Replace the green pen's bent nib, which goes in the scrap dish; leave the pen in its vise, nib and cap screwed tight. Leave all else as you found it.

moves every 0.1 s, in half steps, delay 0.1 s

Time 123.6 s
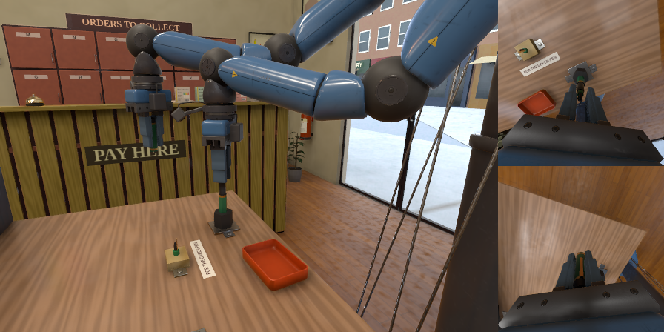C515 R443535418500600500565500576018e522481433 L487549396500600500525500597011e557502360

L500500500
hold
hold
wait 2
L500500502500454502500
L500500502500408502500
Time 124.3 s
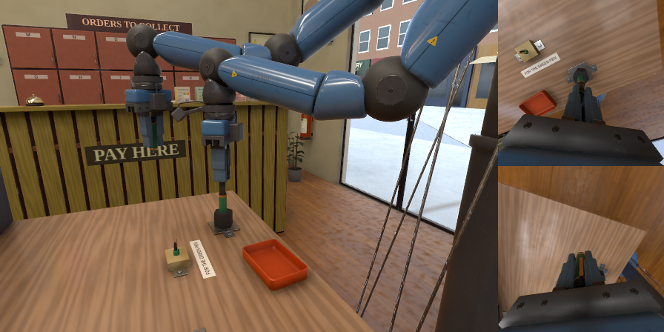C515 R443535418500600500565500576018e522481433 L487549396500600499511501599010e557502360

L500500502502392500500
L500500500502392500500
L500500500500390500500
L500500502500390500500
L500500502500390500500
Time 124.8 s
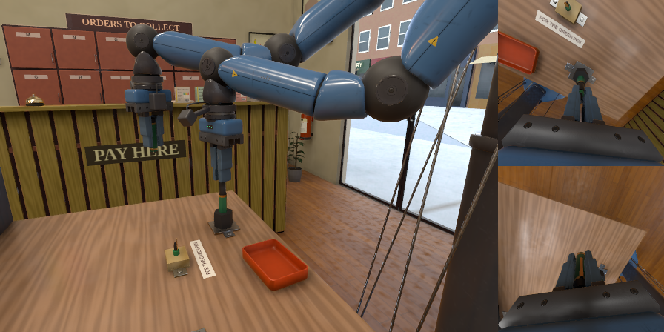C515 R443535418500600500565500576018e522481433 L487549396500600500420500560010e557502360

L500500502500390500500
L500500502500390500500
L500500502500390502500
L500500502500390502500
L500500502500390500500
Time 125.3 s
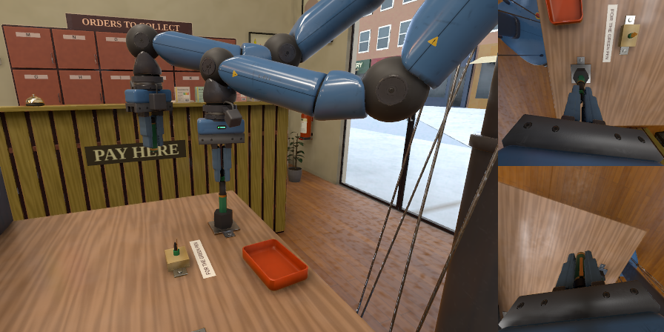C515 R443535418500600500565500576018e522481433 L487549396500600500408500461010e557502360

L500500502502390500500
L500500502502390500500
L500500500500390500500
L500500500500390500500
L500500500500390500500
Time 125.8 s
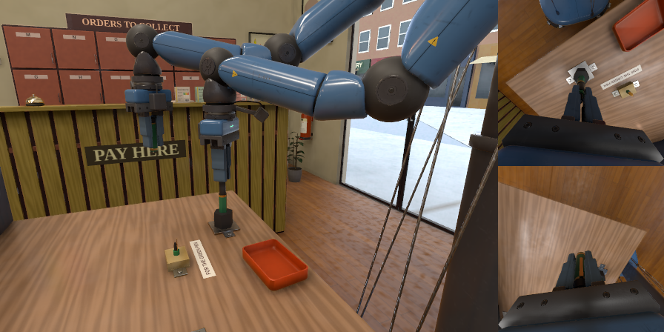C515 R443535418500600500565500576018e522481433 L487549396500600500487500401010e557502360

L500500502500390500500
L500500500500390500500
L500500500500390500500
L500500500500390500500
L500500502500390500500
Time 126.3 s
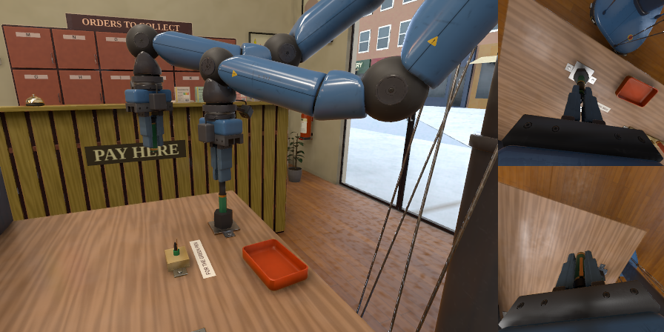C515 R443535418500600500565500576018e522481433 L487549396500600500579500439010e557502360

L502500502500390500500
L502500500500390500500
L500500500500390500500
L500498500500390500500
L500498502500392500500
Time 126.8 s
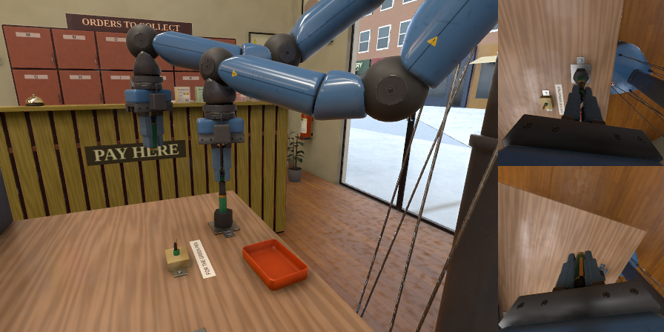C515 R443535418500600500565500576018e522481433 L487549396500600500592500538010e557502360

L500498502500398502500
L502494502500436502500
L502490502502478500500
hold
hold
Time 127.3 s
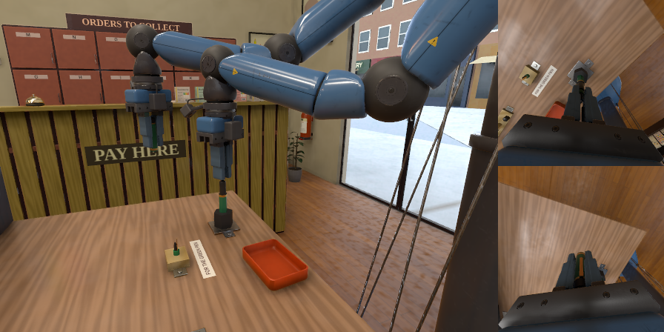C515 R443535418500600500565500576018e522481433 L487548397500600500563500577010e557502360

hold
hold
L500486498
L502476498500500502500
L507476489503498510500
L515486476508496515500
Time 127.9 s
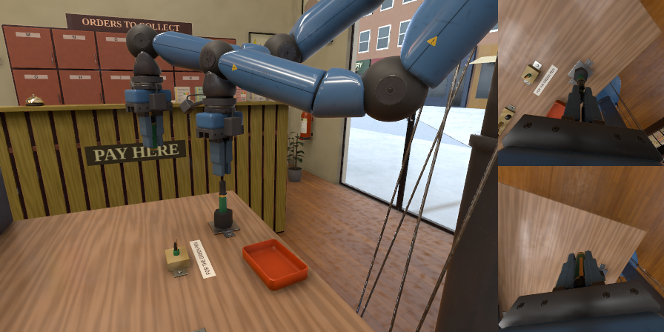C515 R443535418500600500565500576018e522481433 L487545396498600501563500577010e559503359

L527496455511494521500
L537508435511490525500
L543524424511488529500
L545536420512486531500
L545544420512484533500
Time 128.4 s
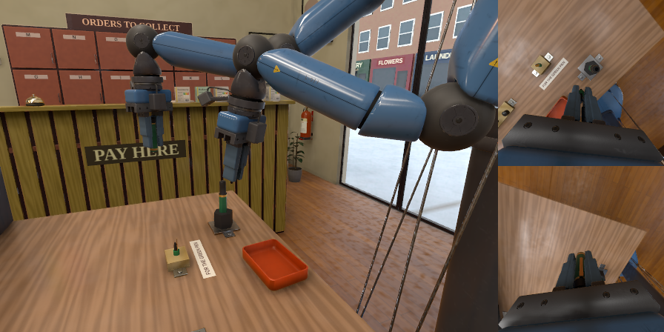C515 R443535418500600500565500576018e522481433 L496547380475596510556506583010e585514344

L543548422512484533500
L542550429510484533500
L539550435508484533500
L530546446508486531500
L523540459506490530500
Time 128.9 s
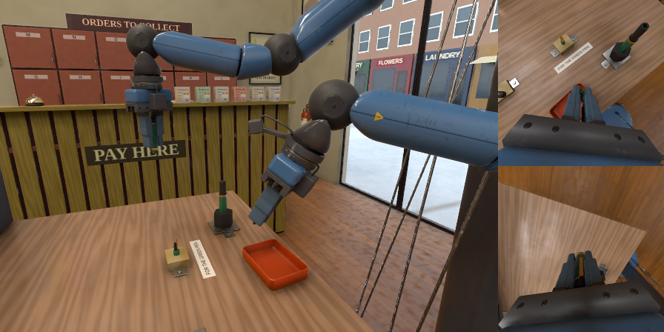C515 R443535418500600500565500576018e522481433 L507560361446583513540512591010e619514334

L517530472505492526500
L512520480505494522500
L507510491502498514500
L502502498
hold
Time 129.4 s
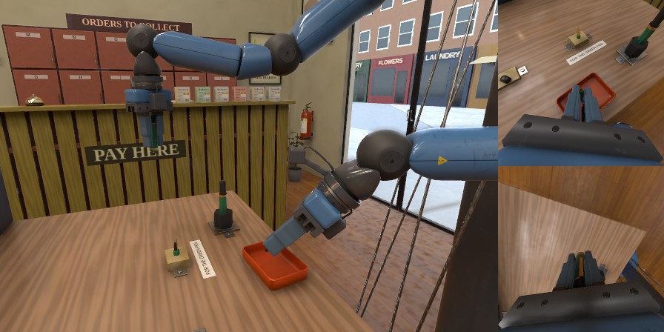C515 R443535418500600500565500576018e522481433 L511566355430571513533515593010e629511333

hold
hold
hold
L498510500
L498522502
L496526502
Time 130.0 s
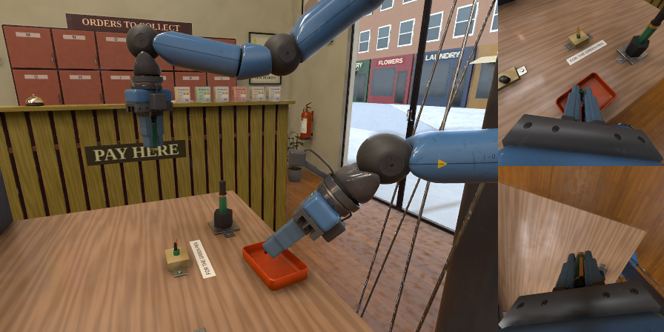C515 R443535418500600500565500576018e522481433 L510569355430571513533515593010e628511333

L496526502
L498522502
L498516502500500500510
hold
hold
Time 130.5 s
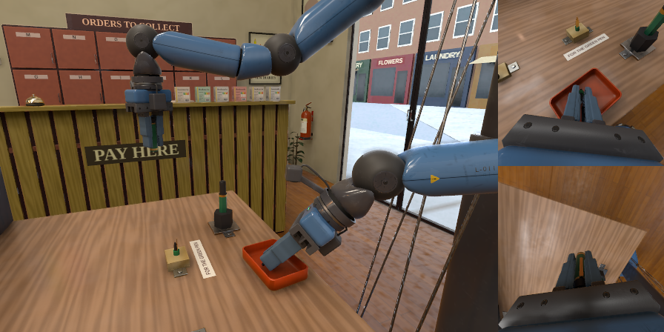C515 R443535418500600500565500576018e522481433 L509574356430571513533515593010e626512333

hold
hold
hold
hold
hold
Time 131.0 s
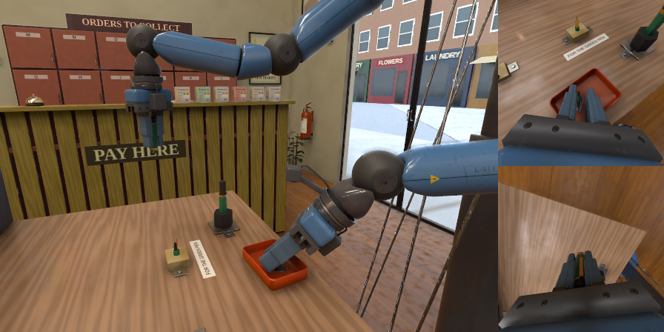C515 R443535418500600500565500576018e522481433 L509574356430571513533515593020e626512333

hold
hold
hold
hold
hold
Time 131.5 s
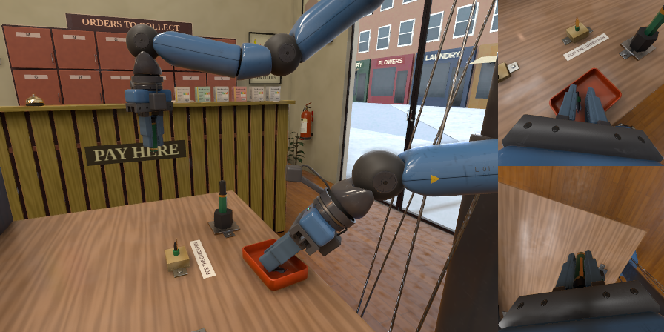C515 R443535418500600500565500576018e522481433 L509574356430571513533515593020e626512333

hold
hold
hold
L500486500499500490500
L496472500498500480516
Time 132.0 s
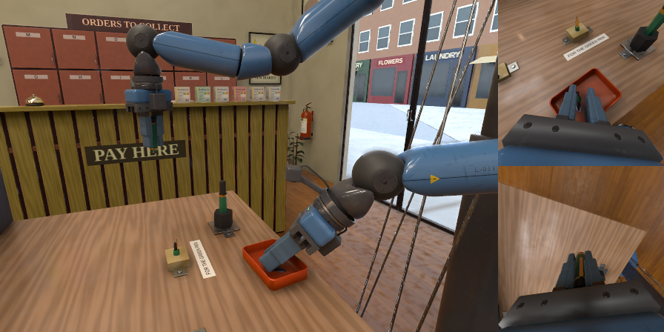C515 R443535418500600500565500576018e522481433 L509573355433573513533515593020e625512333

L484454502495500476500
L470444504495500472500
L441456509494500468500
L417478512494500466500
L403490514494500466500
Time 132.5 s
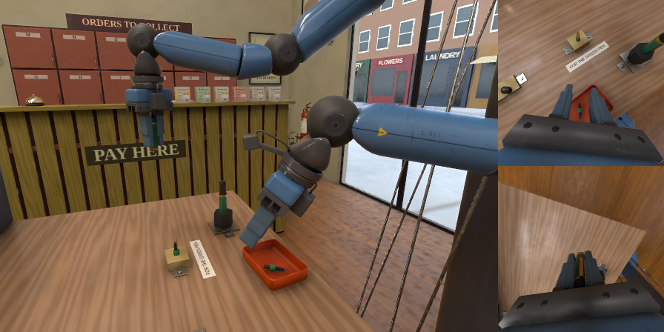C515 R443534418499600500565501576018e522481433 L497562357454589509536510593036e602516338

L403494516494500466500
L407496515494498464500
L415498514494498466500
L429504510494500470500
L445510509495500472500
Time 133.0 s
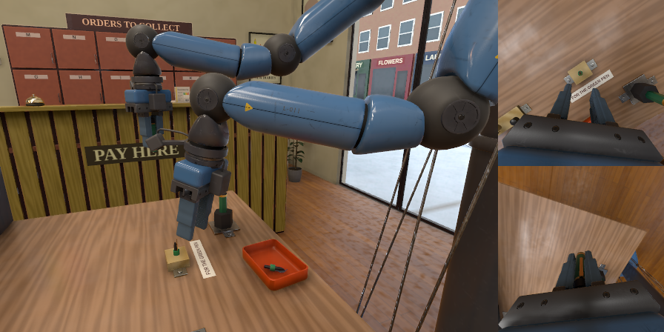C515 R443535418500600500565500576018e522481433 L473562361484599503538503592036e561506345

L466516504495500474500
L484516502495500478500
L496510500497500488500
hold
L502500500500500500500
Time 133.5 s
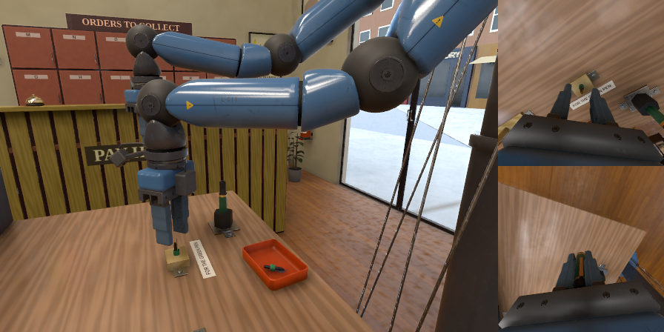C515 R443535418500600500565500576018e522481433 L467565362500600500538500592036e546497348

L502500500
hold
L500502500500500500492
L502512500
L504522500
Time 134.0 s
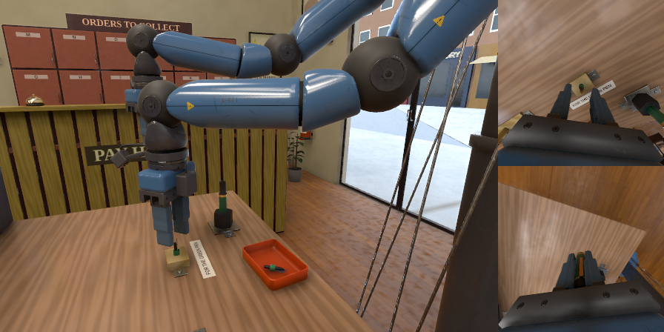C515 R443535418500600500565500576018e522481433 L468566362500600500538500592036e546497348

L504528502
L502528502
L502524500
L502516500
hold
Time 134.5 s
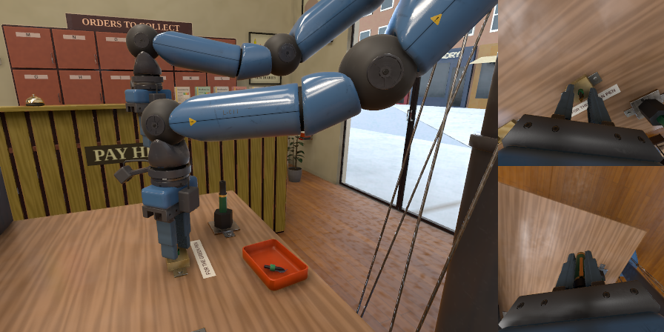C515 R443535418500600500565500576018e522481433 L468573362500600500538500592028e545496348

hold
L500500500500500500472
hold
hold
hold
hold
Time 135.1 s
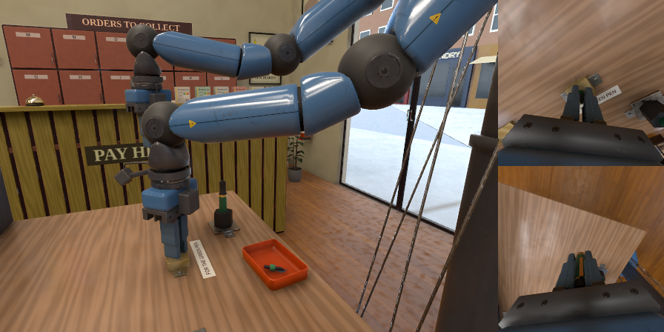C515 R443535418500600500565500576018e522481433 L468574362500600500538500592011e545496348

hold
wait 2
L502488500500504500500
L502476500500506500500
L500464500500506500500
L502450504500508500500
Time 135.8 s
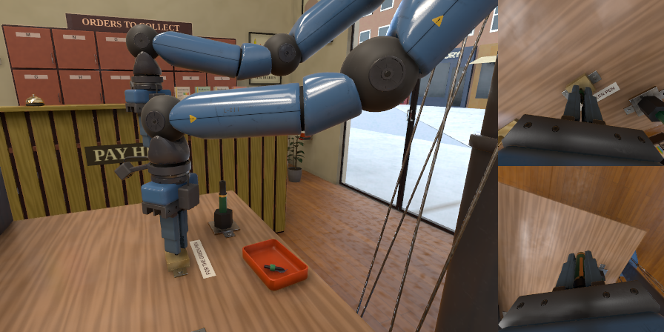C515 R443535418500600500565500576018e522481433 L468569362500600500541500591010e546497348

L511436521500514500500
L523426540500518500500
L531426557500522500500
L536430566500526498500
L541440574500530498500
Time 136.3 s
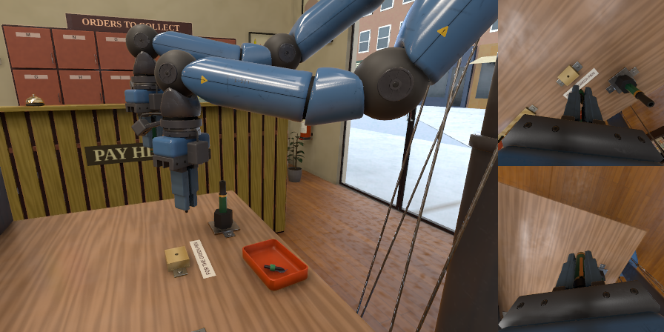C515 R443535418500600500565500576018e522481433 L474550373499600500557501582010e551500352

L542450580500530500500
L542470580500528500500
L541488576502528498500
L533504557502524498500
L521510538500518500500
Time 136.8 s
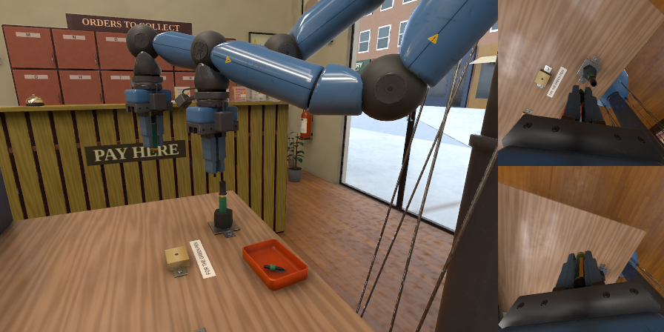C515 R443535418500600500565500576018e522481433 L485543393500600500577500564010e556501359

R500500500 L513514521500512500500
L507514511500508500500
L502510504502506500500
hold
L500500500500500500500
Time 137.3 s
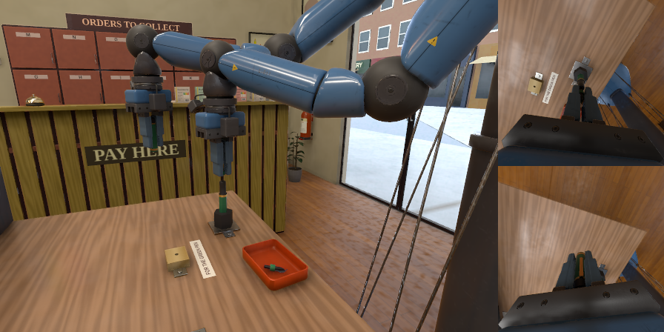C515 R443535418500600500565500576018e522481433 L487546396500600500582500558010e557502360

hold
L500500500500496500500
L500502500500484500500
L500506502500474500500
L500508502500468500500
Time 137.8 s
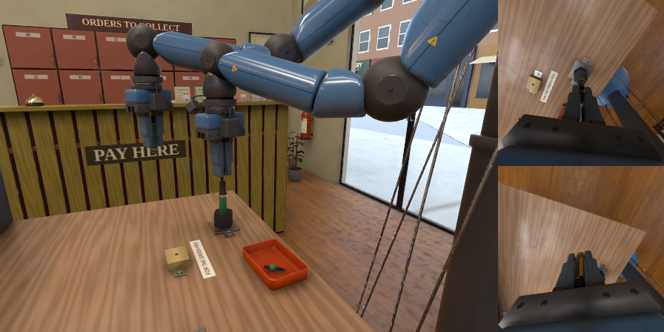C515 R443535418500600500565500576018e522481433 L487547396500600500575500567010e557502360

L500510500500468500500
L502512500500480500500
L502512500
L500508500
hold
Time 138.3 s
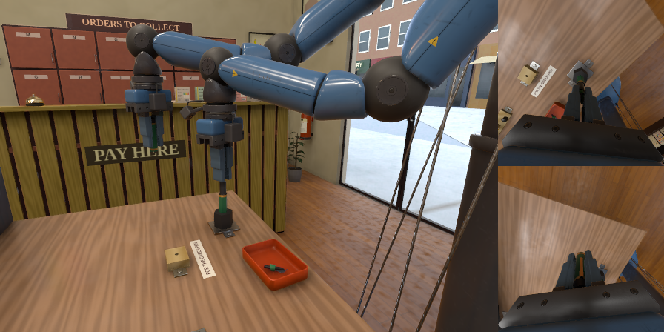C515 R443535418500600500565500576018e522481433 L487549396500600500563500577010e557502360

hold
hold
L500506500498546502500
L500506500498594502500
L500504500500610500500
L500504500500612500500
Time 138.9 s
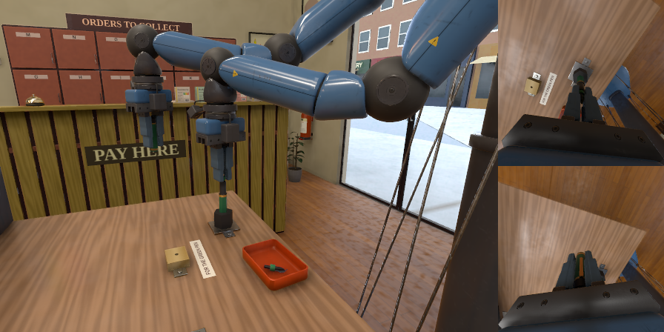C515 R443535418500600500565500576018e522481433 L487549396500600500590500543010e557502360

L500504500500612502500
L500504500500612502500
L500504500500612502500
L498504500500612502500
L498504500500612500500
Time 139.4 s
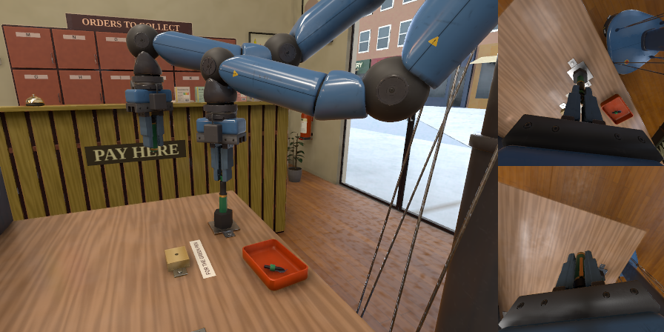C515 R443535418500600500565500576018e522481433 L487549396500600499583500444010e557502360

L498504502502612500500
L498504502502612502500
L498504502502612502500
L500504502502612500500
L500502502502612500500
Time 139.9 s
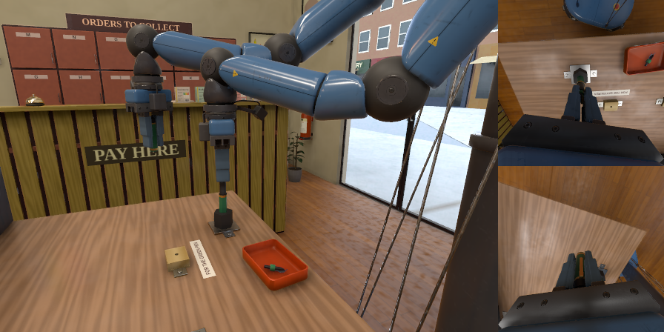C515 R443535418500600500565500576018e522481433 L487549396500600499493499400010e557502360

L500502502502612500500
L500502502502612500500
L500502504502612500500
L500502504502612500500
L502502502502612498500
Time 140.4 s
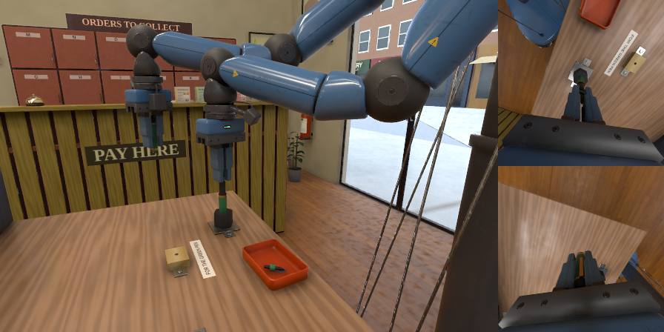C515 R443535418500600500565500576018e522481433 L487549396499600499410499456010e558502360

L502502502502612498500
L502502502502612498500
L502502502500612498500
L502502502500612498500
L502502502500612498500
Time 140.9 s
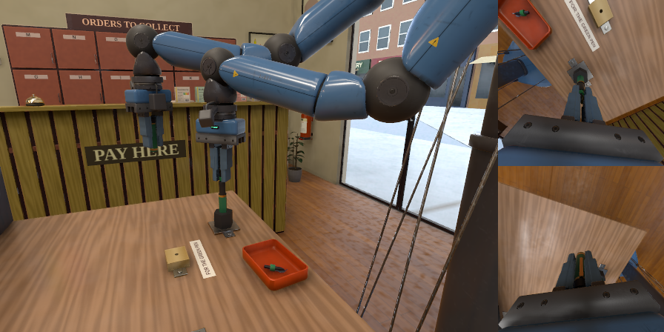C515 R443535418500600500565500576018e522481433 L487549396499600500417499556010e558502360

L502502500500612498500
L502502500500612498500
L502500500500612498500
L502500500500604500518
L502500500498564500500
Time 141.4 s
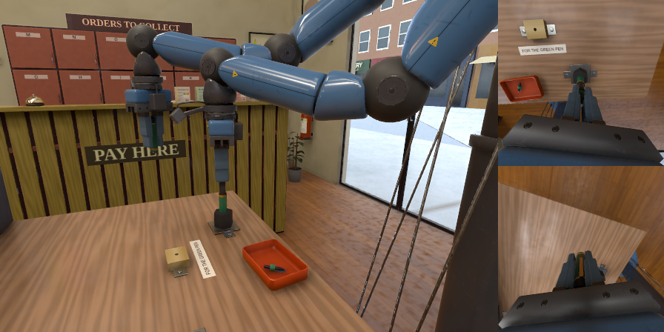C515 R443535418500600500565500576018e522481433 L487549396500600500506500600010e557502360

L502500500498522500500
hold
L500500500500500500500
hold
hold
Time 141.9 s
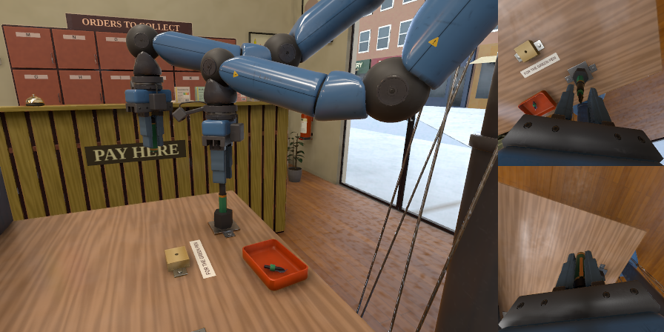C515 R443535418500600500565500576018e522481433 L487550396500600500525500597028e558502360

hold
hold
hold
hold
hold
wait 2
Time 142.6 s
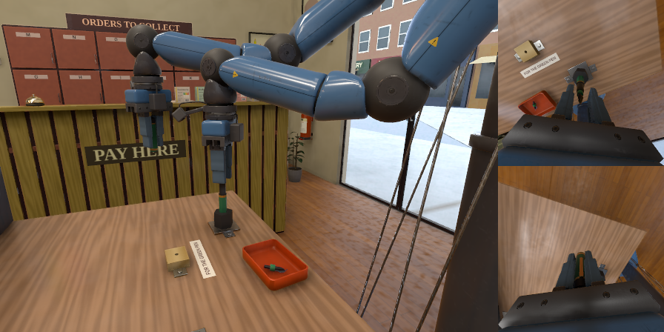C515 R443535418500600500565500576018e522481433 L487550396500600500525500597028e557502360

hold
L500500500500456500500
L500498500500414500500
L500498500500398500500
L500498500500398500500
L502500500500398500500
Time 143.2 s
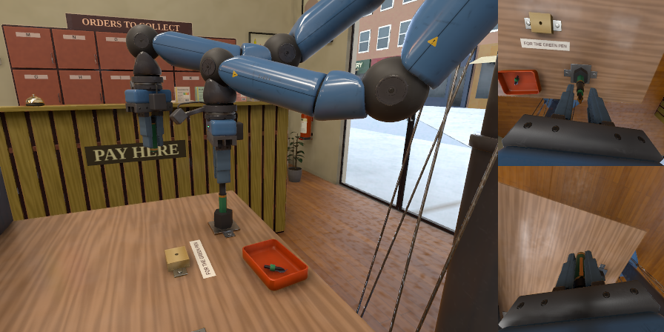C515 R443535418500600500565500576018e522481433 L487549396500600500456500590028e557502360

L502500500500396500500
L500500500500396500500
L500498500500398500500
L500498500500398500500
L502500500500396500500
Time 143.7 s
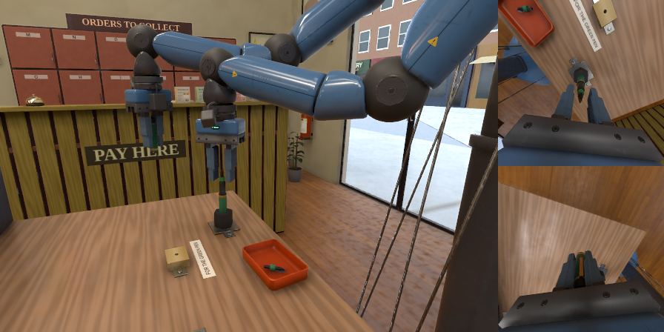C515 R443535418500600500565500576018e522481433 L487549396500600500401500514028e557502360

L502500500500398500500
L500500500500398500500
L500498500500396500500
L500498500500396500500
L500500500500398500500
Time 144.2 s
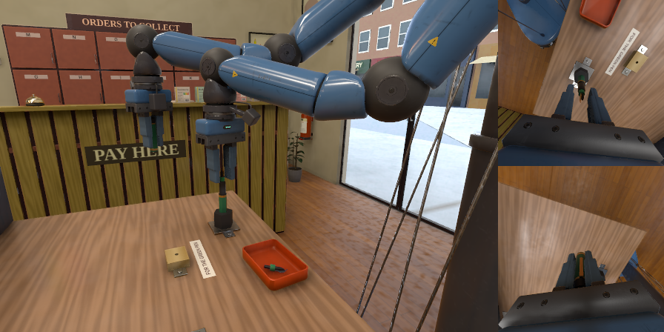C515 R443535418500600500565500576018e522481433 L487549396500600500434500425028e557502360

L500500500500398500500
L502498500500398500500
L502498500500398500500
L500500500500398500500
L500500500500398500500
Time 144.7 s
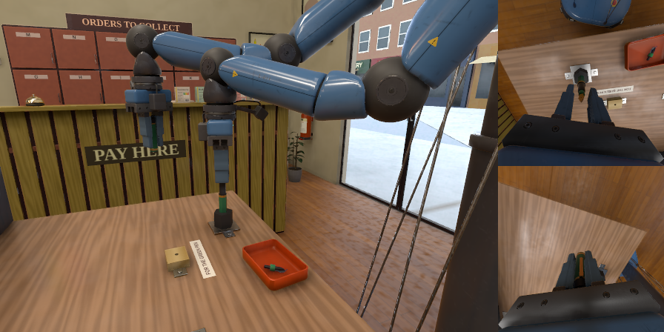C515 R443535418500600500565500576018e522481433 L487549396500600500524500403028e557502360

L500498500500398500500
L500498500500408500472
L500500500500442500500
L502500500500476500500
hold
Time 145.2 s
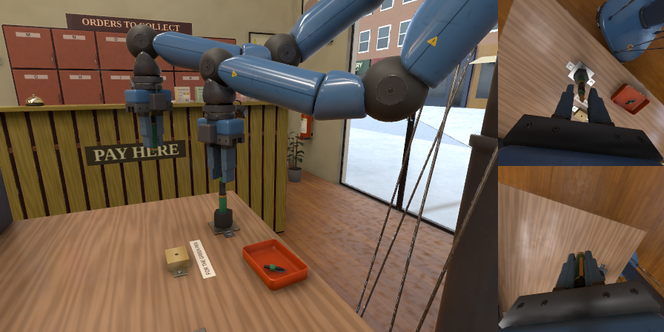C515 R443535418500600500565500576018e522481433 L487549396500600500579500438022e557502360

hold
hold
hold
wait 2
L500500500500544502500
L500500500500586502500
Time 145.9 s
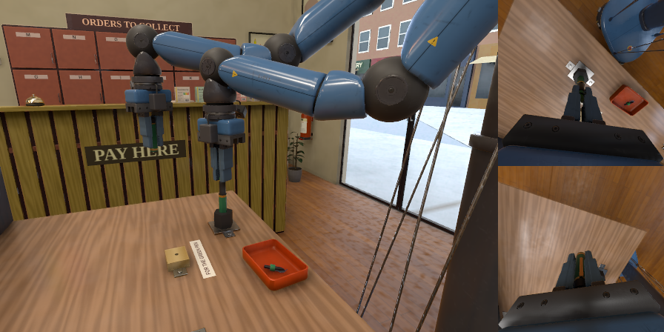C515 R443535418500600500565500576018e522481433 L487549396500600500570500428010e557502360

L500500500500600500500
L498500502500602500500
L498500502502604500500
L500500502502604500500
L500500502502604502500
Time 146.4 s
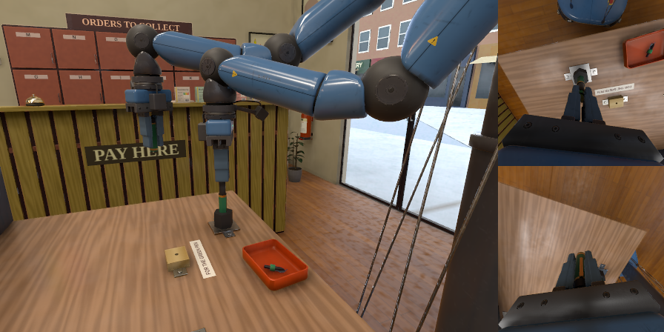C515 R443535418500600500565500576018e522481433 L487549396501600499480499402010e557502360

L500500502502602502500
L500500502502602500500
L500500502502602500500
L500500502502604500500
L500500502500604500500
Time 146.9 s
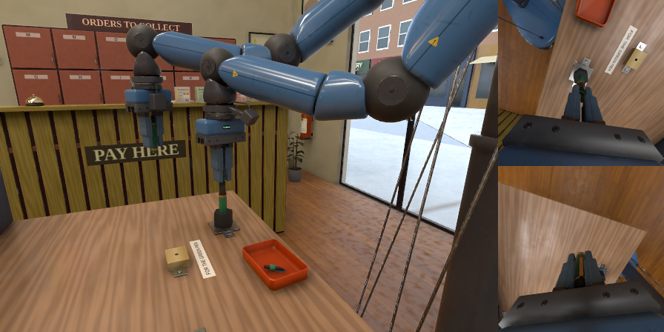C515 R443535418500600500565500576018e522481433 L487549396500600500408500461010e557502360

L500500502500604500500
L502500502502602500500
L502500502502602500500
L502500502500604500500
L502500502500604500500
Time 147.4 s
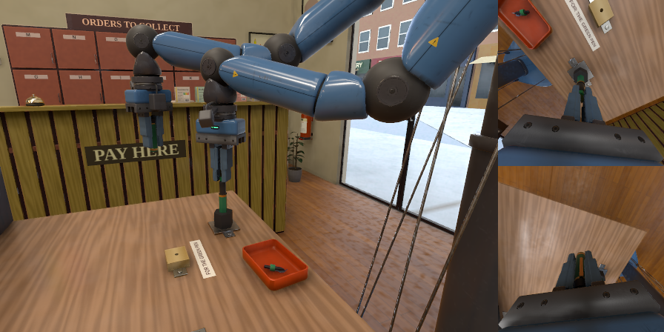C515 R443535418500600500565500576018e522481433 L487549396500600500416500555010e558502360

L500500500500602500500
L502500500500602500500
L500500500500602500500
L500500500500604500500
L500500500500596500518
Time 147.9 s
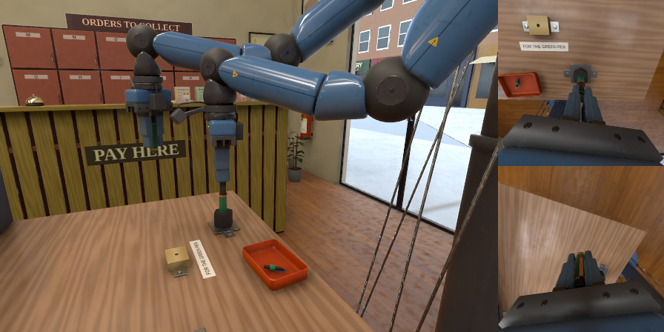C515 R443535418500600500565500576018e522481433 L487549396500600500499500600010e557502360

L500500500500560500500
hold
hold
hold
hold
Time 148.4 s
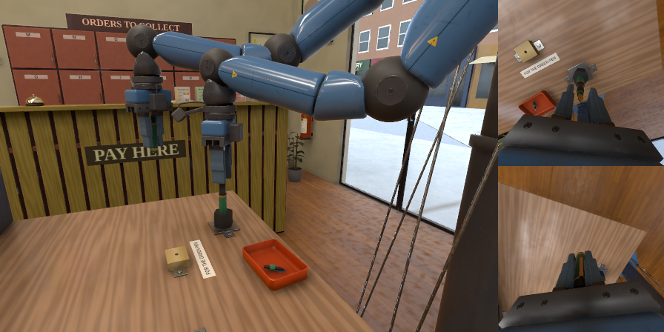C515 R443535418500600500565500576018e522481433 L487550396500600500525500597028e557502360

hold
hold
hold
L502500500500456500500
L502500500500412500500
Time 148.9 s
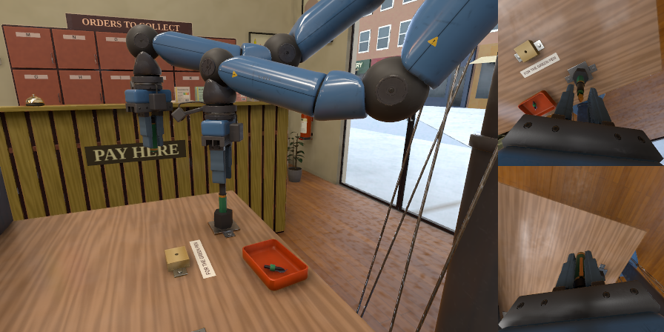C515 R443535418500600500565500576018e522481433 L487550396500600500512500599028e557502360

L500500500500398500500
L500498500500398500500
L500498500500396500500
L500500500500396500500
L502500500500396500500
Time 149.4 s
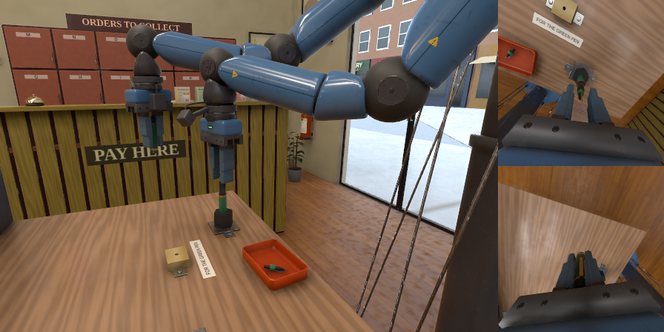C515 R443535418500600500565500576018e522481433 L487550396500600500424500565028e557502360

L502500500500396500500
L500500500500396500500
L500500500500396500500
L500498500500396500500
L502498500500396500500
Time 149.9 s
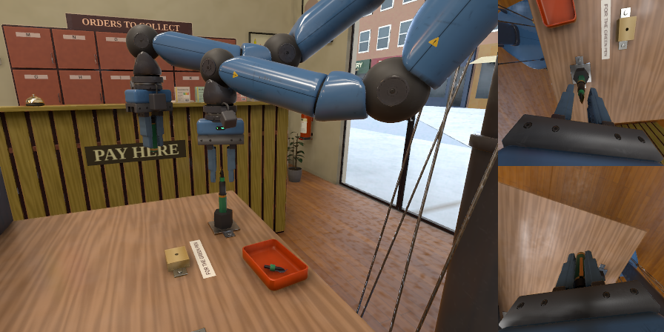C515 R443535418500600500565500576018e522481433 L487550396500600500404500472028e558502360

L502498500500396500500
L500500500500396500500
L500500500500396500500
L500500500500396500500
L502500502500396500500
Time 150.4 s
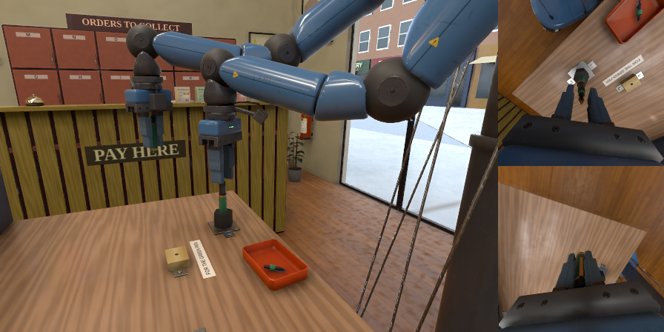C515 R443535418500600500565500576018e522481433 L487550396500600500470500405028e558502360

L502498502500396500500
L500498500502396500500
L500500500502398500500
L500500500500400500500
L500500500500406500472
